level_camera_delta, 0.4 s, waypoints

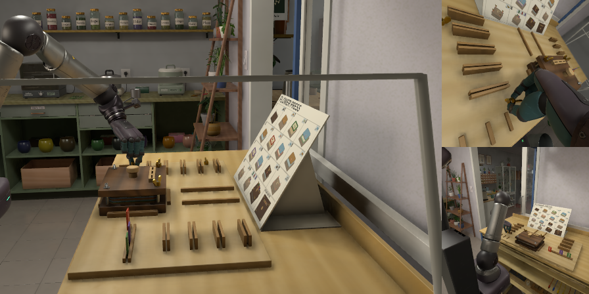R -272 370 1391, 0 100 0, 76 0 -66, 3, tips 15 34 124, 16 59 125, 7 45 63, -10 42 57, -22 41 51. Base. Camera 427, 0 23 97, 100 1 0

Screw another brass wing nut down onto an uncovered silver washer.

R483455406499432501498t501514496i502486495m500500500r500499501l500500500 B501501500
